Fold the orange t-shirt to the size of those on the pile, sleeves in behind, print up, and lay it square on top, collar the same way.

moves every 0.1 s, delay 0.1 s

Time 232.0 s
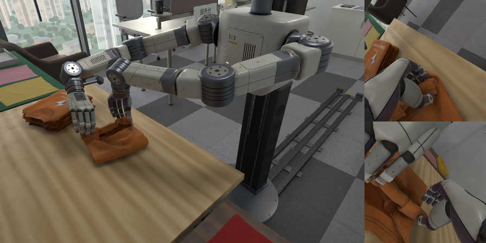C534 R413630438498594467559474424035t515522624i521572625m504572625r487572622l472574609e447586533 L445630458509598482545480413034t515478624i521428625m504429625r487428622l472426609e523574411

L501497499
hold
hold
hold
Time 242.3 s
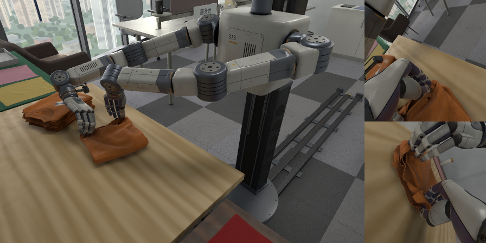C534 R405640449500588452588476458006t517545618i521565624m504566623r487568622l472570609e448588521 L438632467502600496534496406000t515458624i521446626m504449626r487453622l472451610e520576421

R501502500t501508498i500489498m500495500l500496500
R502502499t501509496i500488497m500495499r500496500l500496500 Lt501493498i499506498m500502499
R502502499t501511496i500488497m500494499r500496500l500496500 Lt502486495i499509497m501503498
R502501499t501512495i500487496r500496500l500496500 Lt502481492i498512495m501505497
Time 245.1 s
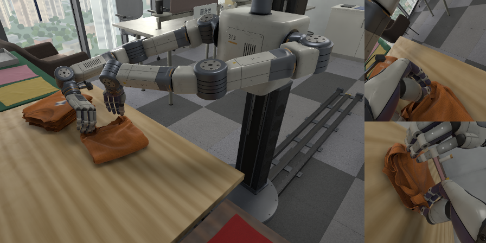C534 R407636447496588453585478452002t517544621i521561625m503560625r487556622l472557609e447588529 L438628467502600496534496406006t515463624i521442625m504442626r487443622l472440610e520574421

R501493500502509502500 L500496499l501494500
R501494499502508502500 L501497499t500507500i500493500m500493500r500493500l500493500
R501494500502508502500m501492497r500499500l500499500 L501497499i500496500m500496500
R501494499502508502500 L501498499t500505500i500495500m500495500r500495500l500495500
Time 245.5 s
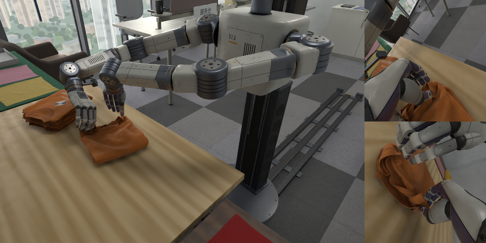C534 R407634448489589457580482443001t517544621i521562625m503560625r487556622l472557609e447587536 L438627466502600496534496406019t515470625i521436625m504436625r487436622l473434609e520573420

R501494500502508502500i499484494 L501499499
R501496500501506501500 L501500499
Lm500499500
hold
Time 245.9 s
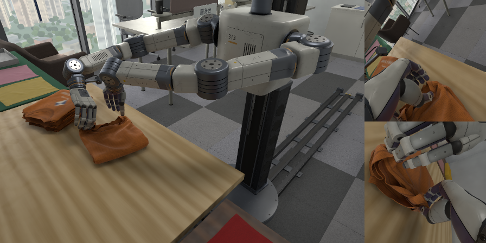C534 R408632448483590460574485434002t517544621i522561625m504560625r487555622l472556609e447586541 L439626466502600496534496406028t515475625i521432625m504432625r487431622l472429609e520573419

L500500500
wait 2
Re499498500 L500499500e500499498
R500499500e498501500 Le500501498
Re498505501 Le500504498
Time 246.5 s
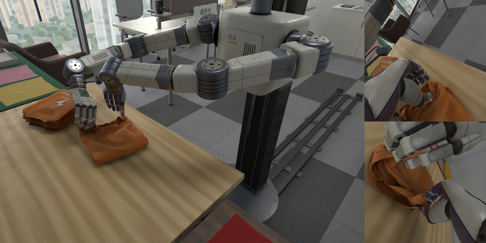C534 R408632448483590460574485434002t517544621i522561625m504560625r487555622l472556609e447586541 L439626466502600496534496406028t515475625i521431625m504431625r487431622l472429609e520573419

Re498509501 Le500507498
Re498511501 Le500508498
Re498512501 Le500509498
Re498513500 L500499500e500509499
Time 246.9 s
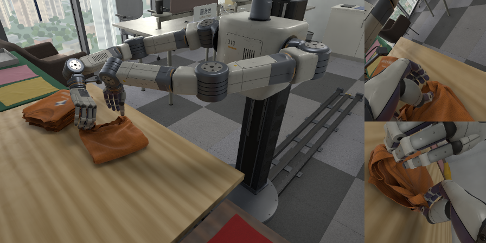C534 R407632448483590460574485434002t517544621i522561625m504560625r487555622l472556609e447588542 L439626466502600496534496406028t515475625i521431625m504431625r487431622l472429609e520575418

Re498512500 Le500509499
Re498512500 Le500509500
R500500500e498512500 Le500510500
R500500500e498512499 L500501500e500510501
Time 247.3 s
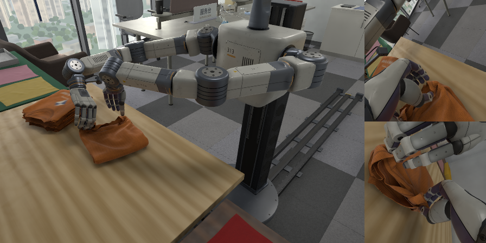C534 R407632448483590460574485434002t517544621i522561625m504560625r487555622l472556609e446593542 L439626466501600496534496406028t515475625i521431625m504431625r487431622l472429609e520579418

Re498511499 Le500508501
R500500500e498509499 Le500506501
R500501500
hold
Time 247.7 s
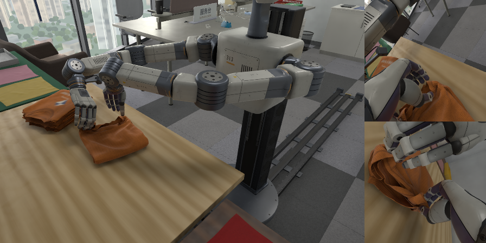C534 R407632448483590460574485434002t517544621i522561625m504560625r487555622l472556609e446598542 L439626466502600496534496406028t515475625i521431625m504431625r487431622l472429609e520582418

hold
hold
hold
hold
hold
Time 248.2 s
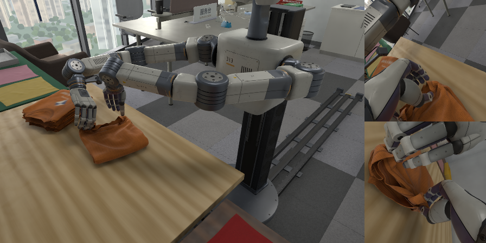C534 R407632448483590460574485434002t517544621i522561625m504560625r487555622l472556609e446598542 L439626466502600496534496406028t515475625i521431625m504431625r487431622l472429609e520582418

R500500499
R501500497501499500500 L501500498 B500500498
R502500494 L501500495500499500500 B500500495
R503500490500498500500 L502500492500498500500 B500500492
R504500487 L503500490500497500500 B500500490
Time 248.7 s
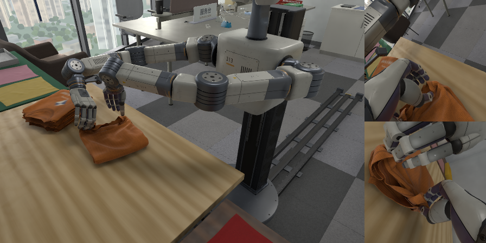C534 R407632448483591461574486434002t517544621i522561625m504560625r487555622l472556609e446598542 L439626466502600496534496406028t515475625i521431625m504431625r487431622l472429609e519582418

R505500484500497500500 L503501487500497500500 B500500488
R505500482500497500500 L504501485500497500500 B500500486
R506500480500496500500 L504500483500497500500 B500500484
R507500478500496500500 L505500481500496500500 B500500482
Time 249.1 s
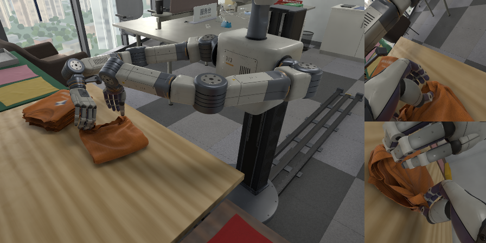C534 R407632447483590461574485434002t517544621i522561625m504560625r487555622l472556609e447598541 L439626466502600496534496406029t515475625i521431625m504431625r487431622l472429609e518582415

R508500476500496500500 L505500480500496500500 B500500481
R509500473500496500500 L506500478500496500500 B500500480
R509500471500496500500 L506500476500495500500 B500500478
R510500470500495501500 L506500475500495500500 B500500477
